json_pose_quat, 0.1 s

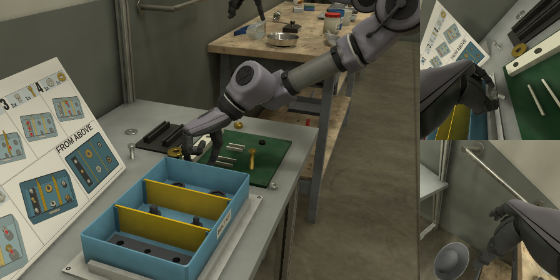R 390 -271 242, 0 0 -100, 100 0 0, 96, tips 15 -12 123, 26 105 124, 5 106 125, -16 106 122, -40 102 103. L 261 441 39, -1 21 -98, -97 -25 -4, 17, tips 15 -24 124, 22 -69 126, 5 -43 74, -11 -40 66, -27 -38 60. Base. Camera -91 1225 513, 35 -83 -44, -92 -38 0
{"right": {"position": [0.390, -0.271, 0.242], "rotation": [0.001, 0.708, 0.706, 0.000], "gripper": 0.096, "thumb": [0.015, -0.012, 0.123], "index": [0.026, 0.105, 0.124], "middle": [0.005, 0.106, 0.125], "ring": [-0.016, 0.106, 0.122], "little": [-0.040, 0.102, 0.103]}, "left": {"position": [0.261, 0.441, 0.039], "rotation": [0.081, -0.787, 0.608, 0.068], "gripper": 0.017, "thumb": [0.015, -0.024, 0.124], "index": [0.022, -0.069, 0.126], "middle": [0.005, -0.043, 0.074], "ring": [-0.011, -0.040, 0.066], "little": [-0.027, -0.038, 0.060]}, "base": [0.000, 0.000, 0.000]}

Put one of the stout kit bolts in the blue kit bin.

{"right": {"position": [0.390, -0.270, 0.242]}, "left": {"position": [0.261, 0.441, 0.035], "rotation": [0.080, -0.787, 0.608, 0.068], "thumb": [0.016, -0.023, 0.124], "index": [0.023, -0.069, 0.126], "ring": [-0.011, -0.040, 0.067]}}
